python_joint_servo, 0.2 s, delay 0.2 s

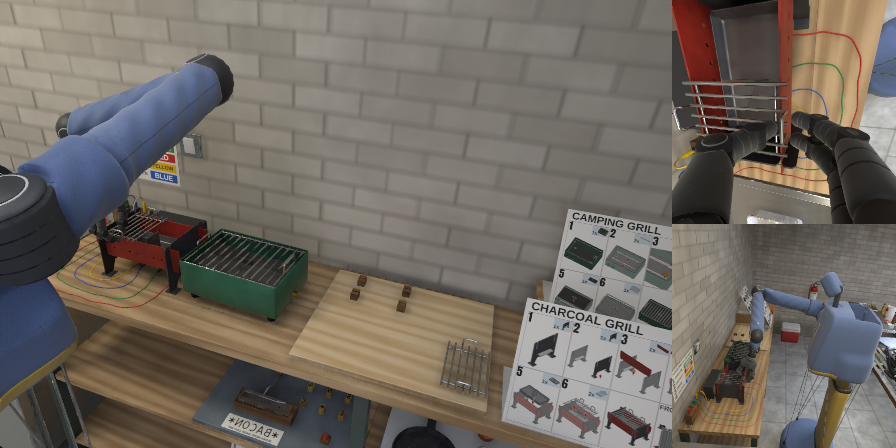R joints 103 -6 -110 106 -69 -7 18, 604 255 174, 23 4 -97, -97 -6 -23, 17, tips 0 -20 176, 15 19 178, -15 19 178. Torso joints 854. Base. Camera -261 -894 932, 80 37 -48, 44 -90 5
arm.servo_j([1.794, -0.105, -1.913, 1.851, -1.206, -0.122, 0.308])
arm.gripper.move(0.017)
arm.move_thumb(0.000, -0.020, 0.176)
arm.move_index(0.015, 0.019, 0.178)
arm.move_middle(-0.015, 0.019, 0.178)
torso.move(0.854)
base.move(0.000, 0.000, 0.000)

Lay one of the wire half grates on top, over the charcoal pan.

arm.servo_j([1.860, -0.063, -1.877, 1.866, -1.228, -0.033, 0.277])
arm.gripper.move(0.010)
arm.move_thumb(0.000, -0.016, 0.176)
arm.move_index(0.015, 0.015, 0.178)
arm.move_middle(-0.015, 0.016, 0.178)
